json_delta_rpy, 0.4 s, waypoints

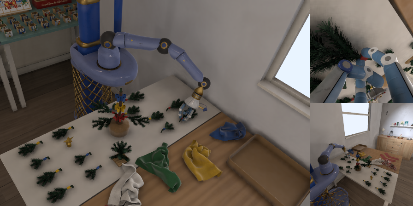R 616 164 22, 3 -53 -85, 5 -85 53, 16, tips 0 28 102, 10 3 147, -10 3 147. Base. Camera 1249 -849 1211, -48 55 -68, 67 74 13

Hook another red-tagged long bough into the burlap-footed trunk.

{"arm": {"position": {"x": -1.1, "y": -3.0, "z": 22.5}, "rotation": {"roll": 0.8, "pitch": -0.7, "yaw": -1.0}, "thumb": {"thumb_x": 0.0, "thumb_y": -0.1, "thumb_z": 0.1}, "index": {"index_x": -18.3, "index_y": -3.5, "index_z": -9.9}, "middle": {"middle_x": 20.0, "middle_y": -4.0, "middle_z": -11.0}}, "base": {"forward": 0.0, "left": 0.1, "turn_left": 0.0}}
